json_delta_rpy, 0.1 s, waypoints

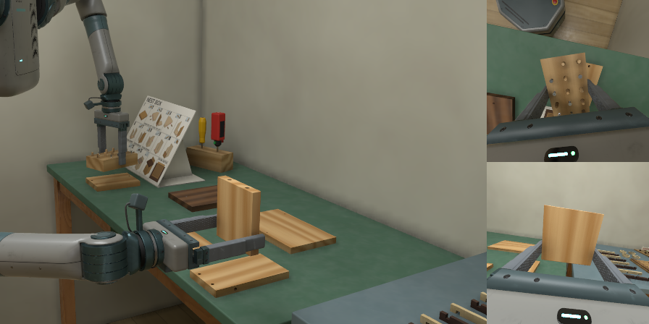R 596 -362 209, 87 49 0, 49 -87 0, 119. L 220 592 105, 0 0 -100, -75 66 0, 90. Base. Camera 525 -1381 599, 7 97 -25, 100 -7 3

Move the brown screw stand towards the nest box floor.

{"right": {"position": {"x": 0.1, "y": -0.8, "z": 0.0}, "rotation": {"roll": 0.7, "pitch": 0.1, "yaw": 0.4}, "grip": 0.85}, "left": {"position": {"x": 41.0, "y": -78.8, "z": 1.2}, "rotation": {"roll": -0.1, "pitch": -0.1, "yaw": 32.1}, "grip": 0.62}, "base": {"forward": 0.5, "left": -0.2, "turn_left": 0.0}}
